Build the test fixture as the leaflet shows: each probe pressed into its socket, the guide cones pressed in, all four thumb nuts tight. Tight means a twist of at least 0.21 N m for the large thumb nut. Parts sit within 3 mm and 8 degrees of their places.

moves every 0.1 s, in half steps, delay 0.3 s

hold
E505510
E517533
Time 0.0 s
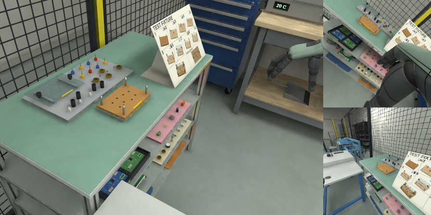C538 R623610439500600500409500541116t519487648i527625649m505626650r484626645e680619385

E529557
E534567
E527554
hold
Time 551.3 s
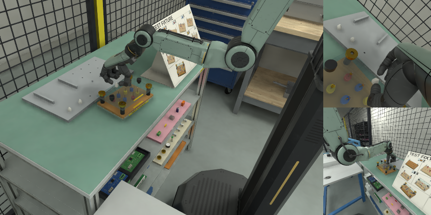C538 R465650475504600498405504531012t522534628i523579630m508552589r486549579e575591447

R440476462500492502500
R417498456500500502500
R409508455500506502500
R409512457500510502500
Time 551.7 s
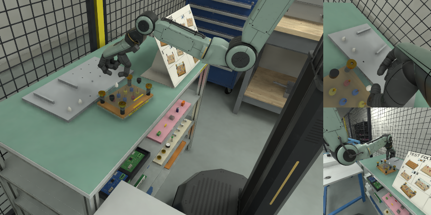C538 R462638472503600499403503522012t522534628i523579630m508552589r486549579e575591447

R412514461501512504500
R421520466501510504500
R436526471501508504500
R460530483
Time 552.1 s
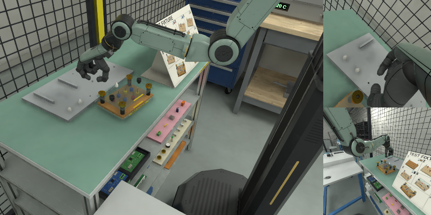C538 R442640462502600500404502527012t522534628i523579630m508552589r486549579e559586447

R484528493
R498516498
hold
hold
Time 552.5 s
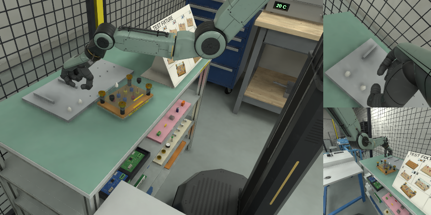C538 R430646457501600500405501532012t522534628i523579630m508552589r486549579e546580445

R500524502
R498546502500500502500
R500558502
R500560500
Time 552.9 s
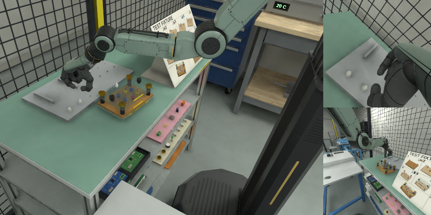C538 R430648457500600500405500532012t522534628i523579630m508552589r486549579e546580445

R502550500
R500532500
R500514500
hold
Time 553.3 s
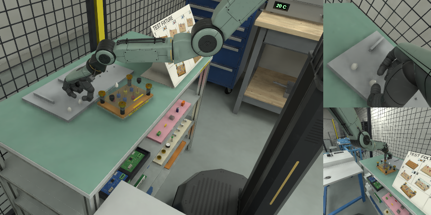C538 R430661457500600500405500531012t522534628i523579630m508552590r486549579e543579445

hold
hold
R500502500
Rt500501500i500498500
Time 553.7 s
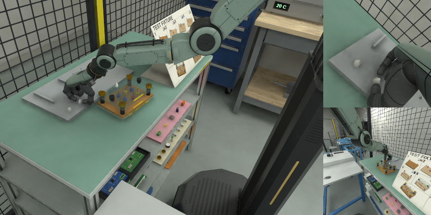C538 R430663457499600500405499532012t522534628i523579630m508552589r486549579e542578445

R500502500t500504500i501495500
hold
Rt500503500i501495500
Rt500502500i500495500
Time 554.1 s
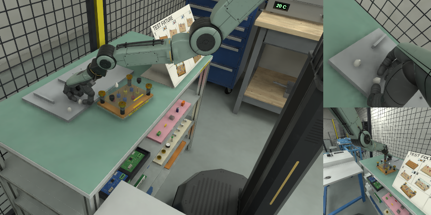C538 R430664457499600500405499532011t522535628i523578630m508552589r486549579e541578445

Ri500495500
Rt500502500i500495500
Rt500503500i501495500
Rt500500499i500499499
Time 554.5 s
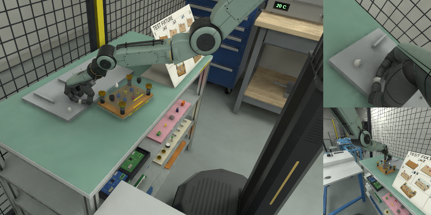C538 R430664457499600500405499532004t522539629i524571631m508552589r486549579e541578445

Rt500502498i500498498m500500498r500500498
Rt501505497i501496497m500500496r500500496
hold
Rt501506498i501494498m500500496r500500497
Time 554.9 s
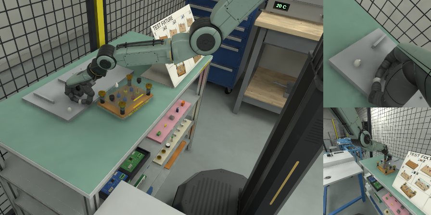C538 R430664457499600500405499532003t522539629i524569631m508552589r486549579e541578445

Rm500500496r500500497
Rm500500496r500500497
Rm500500496r500501497
Rm500500496r500501497
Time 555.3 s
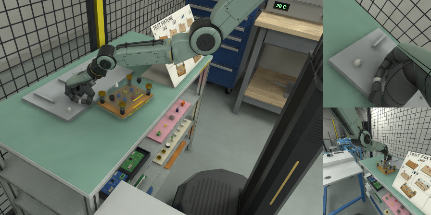C538 R430664457499600500405499532001t522540628i525568630m508552584r486549575e541578445

R500498500
R500486500m500500497r500501497
R500470500
R502452500m500501498r500501498
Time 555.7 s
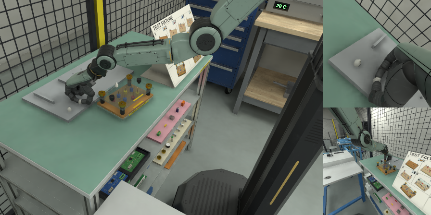C538 R430664457499600500405499532001t522540628i525568631m508552579r486550571e541578445

R508442499
R530446497
R552456495
R570464492
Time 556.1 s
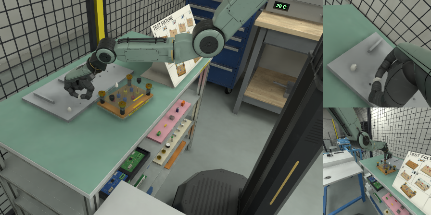C538 R431656457499600500405499532002t522540628i525568631m508553576r486551568e544579445

R581470489
R589476488
R593480487
R593482487
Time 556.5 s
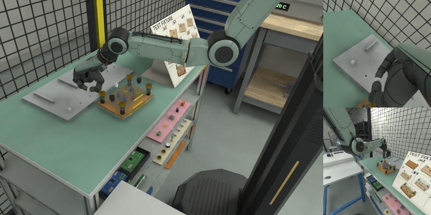C538 R443646455499600500405499532002t522540628i525568631m508553576r486551568e557586444

R591484488
R585486489
R576492490
R557500492
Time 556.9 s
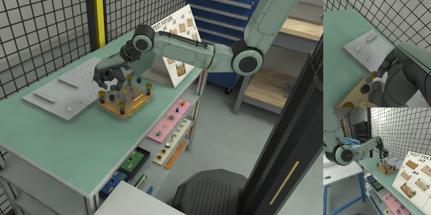C538 R463641453498600500405498532002t522540628i525568631m508553576r486551568e578592442

R536510496
R516512499
R504506499
hold
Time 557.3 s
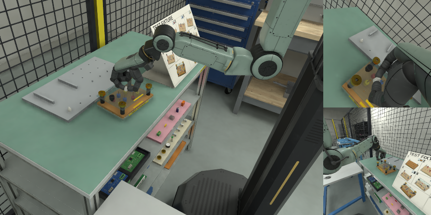C538 R478640451499600500405499532002t522540628i525568631m508553576r486551568e593593441

hold
hold
R500516500
R500532500500500498500
R500540502
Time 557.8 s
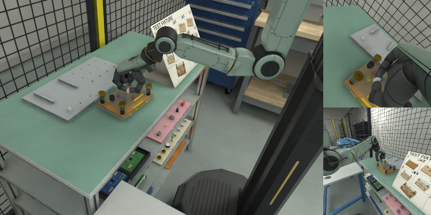C538 R480641450499600500405499532002t522540628i525568631m508553576r486551568e596593441

R498538502500500498500
R500530500
R500518500
R502512500
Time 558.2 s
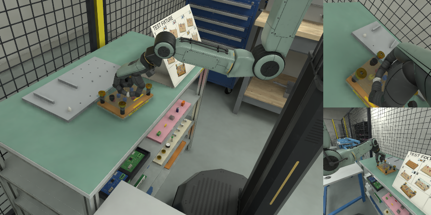C538 R480647451500600500405500531002t522540628i525568631m508553576r486551568e595593441

R502508500
R502506500
hold
hold
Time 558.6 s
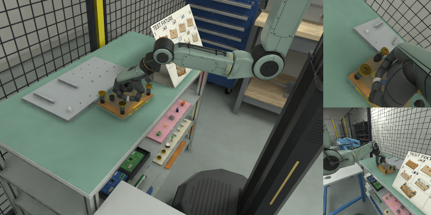C538 R480652451501600500405501532002t522540628i525568630m508553576r486551568e595593441

R502510500t501508498i501492496
R504514499t501510496i502490494
R504514499m500501500r500501500
Rt502510497
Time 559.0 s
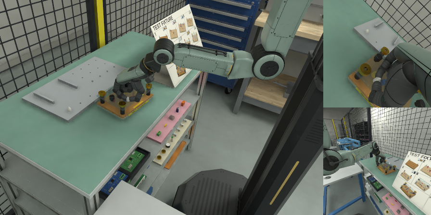C538 R479652451501600500405501532002t522540628i525568630m508553576r486551568e595593441

hold
hold
R506514499
R506518499
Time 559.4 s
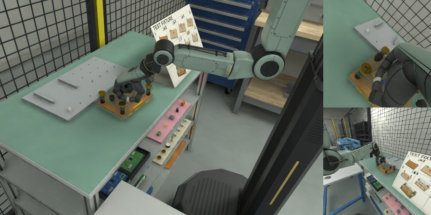C538 R479653451501600500405501532002t522541627i525568630m508554576r486552568e595593441

hold
hold
hold
R502508500
R500504500t501507498i501492497
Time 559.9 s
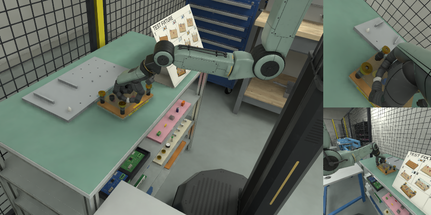C538 R480653451500600500405500532002t522541627i525568630m508554576r486552568e595593441

R500502500t500503499i500497499
Rt500499500i500501500
hold
Rt500499500i500501500
Rt500499500i500501500
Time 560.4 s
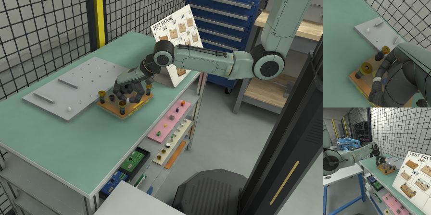C538 R480653451501600500405501532003t522540628i524569630m508554576r486552568e595593441

Rt500497500i499503500
Rt500492502i498510500m500499504r500499503
Rt500493501i498511501m500500507r500499506
Rt500498500i498510501m500500507r500499506
Ri499506501m500500507r500499506
Rt501500500i499502501m500499507r500498506
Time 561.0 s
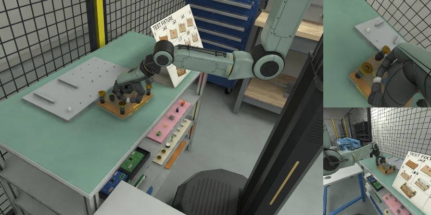C538 R480654451501600500405501531009t522536628i524573629m508554577r486552569e595593441

Rt500503499i500496500m500499504r500498504
Rt500507498i501492498m500499498r500499498
Rt501510497i502489497
R500498500t501507498i501493498m500500496
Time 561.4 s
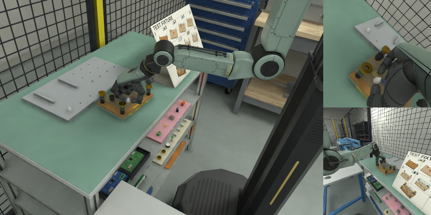C538 R480653451501600500405501531015t522533628i523581629m508553587r486550577e595593441

R502478502500502500500t500495502i499506503m500500503r500500504
R505454503500504500500t499492503m500500503
R518434511500510500500
R521424516500516500500t500497501m500500502
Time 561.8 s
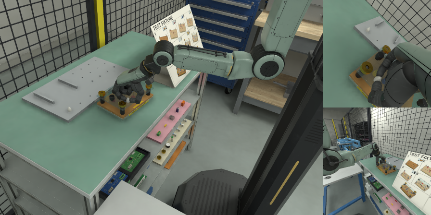C538 R480654451501600500405501532002t523541626i525571627m508552585r486549575e595593441

R486436511500514500500
R439454501500510500500t500501500
R407476490500504498500
R394492485502498498500
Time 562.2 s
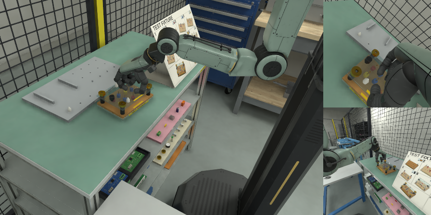C538 R483640453500600500408500539014t522533629i523579631m508552588r486549580e598593441

R393500481500494500500
R397502480500492502500
R399502480500492502500
R397504480500492502500
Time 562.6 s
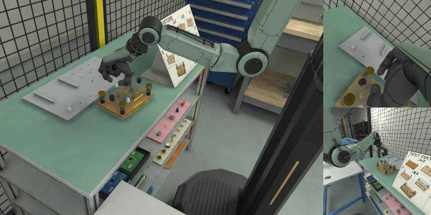C538 R465634451501600500409501542013t522534629i523579631m508552589r486549580e578592441

R397510480500492502500
R403516481498492502500
R422532486499494504500
R448550491501496504500
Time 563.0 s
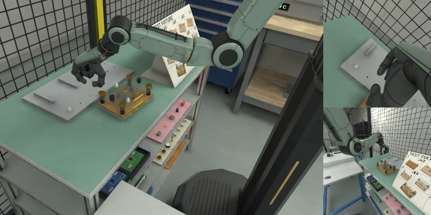C538 R442635447501600500407501536013t522534629i523579631m508552589r486549580e556585440

R475550494
R491540497
R500524500
R502508502
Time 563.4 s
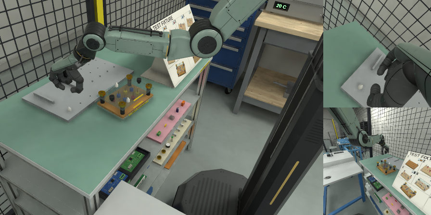C538 R424642444502600500405501532013t522534629i523579631m508552589r486549580e539576440

hold
hold
R500522500
R500544500
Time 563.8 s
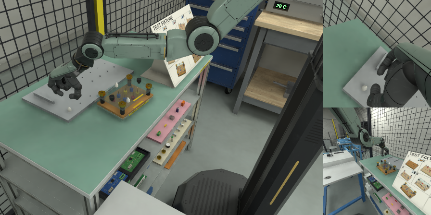C538 R423647443501600500405500532013t522534629i523579631m508552589r486549580e538575440

R500558500
R500560502
R502550502
R500530500
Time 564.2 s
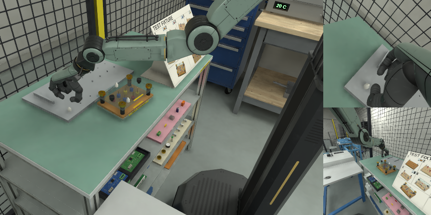C538 R423651443500600500405500532013t522534629i523579631m508552589r486549580e537575440

R500514500
R500504500
R500500500500498502500
hold
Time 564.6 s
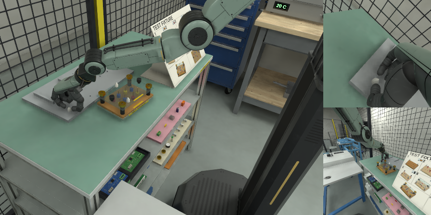C538 R423663444500600500405500532013t522534629i523579631m508552589r486549580e532571440

hold
hold
R500502500t500501500i500498500
Rt500504500i501495500
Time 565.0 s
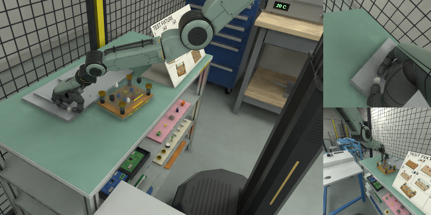C538 R423664444500600500405500531013t522534629i523579631m508552589r486549580e532571440

hold
Ri501495500
Rt500502499i500495500
Ri500495500
Rt500502500i500495500
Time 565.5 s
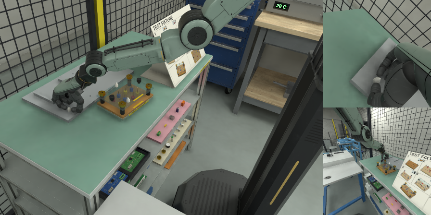C538 R423664444499600500405499531008t522537629i524575631m508552589r486549580e532571440

Rt500502500i501495500
Rt500499500i500499500
Rt500502498i500498498m500500499r500500499
Rt501504498i501496497m500500496r500500496
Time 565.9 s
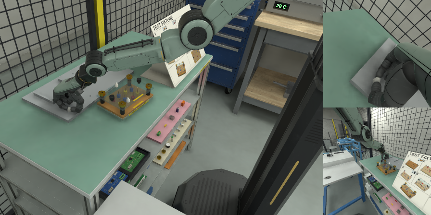C538 R423664444499600500405499531003t522539629i524570631m508552589r486549580e532571440

Rt501505497
Rt501506498i501495498m500500496r500500496
Rm500500496r500500497
Rm500500496r500500497
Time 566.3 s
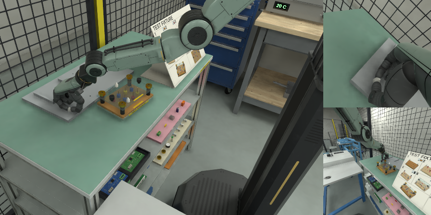C538 R423664444499600500405500531002t522539628i525568630m508552588r486549578e532571440

Rm500500496r500501497
Rm500500496r500501497
R500496500
R500484500i501494497m500500497r500501497
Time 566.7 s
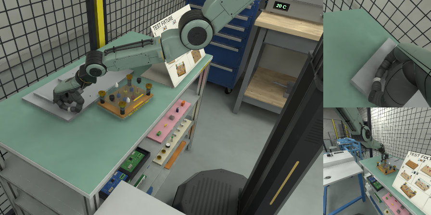C538 R423664444499600500405499531001t523540628i525568630m508552582r486549574e532571440

R502470500
R504452501m500501498r500501498
R511442504
R531448513
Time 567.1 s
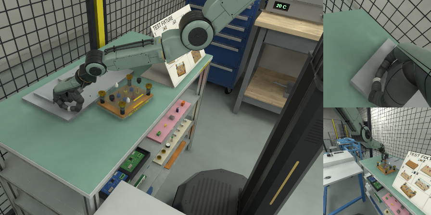C538 R423662444499600500405499531001t523540628i525568630m508552578r486550570e533572440

R550462519500496498500
R565472525500494498500
R579478531500494500500
R587484533500494498500
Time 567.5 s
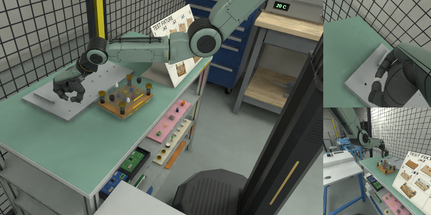C538 R426651445499600500405499531002t523540628i525568630m508553576r486551568e542578440

R592486534500494498500
R592488534500494498500
R592490534500494498500
R590488537500492498500
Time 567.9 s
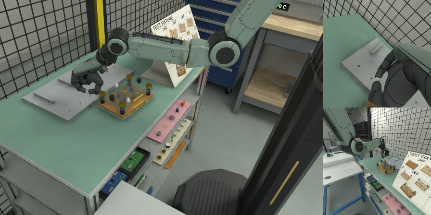C538 R443645451499600500404499527002t523540628i525568630m508553576r486551568e560587443

R590488537500492498500
R592488534500494498500
R592490534500494498500
R587492533500494498500
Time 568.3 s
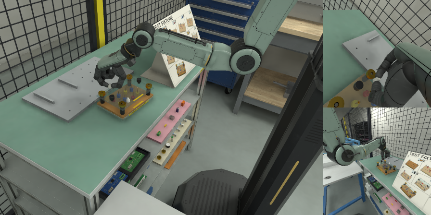C538 R463642459499600500402499522002t523540628i525568630m508553576r486551568e579592443

R579496531500494498500
R561502524
R537510516502498498500
R520514509
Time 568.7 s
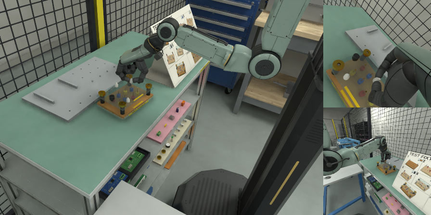C538 R483639466499600499401499517002t523540628i525568630m508553576r486551568e596593441

hold
hold
hold
hold
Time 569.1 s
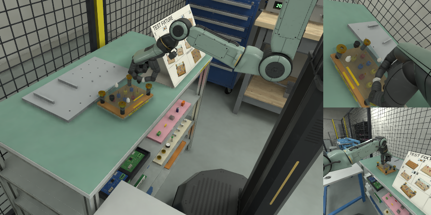C538 R493641470499600500401499515002t523540628i525568630m508553576r486551568e603593438

R500516502500500498500
R498532502
R498538502
R500538502502500498500
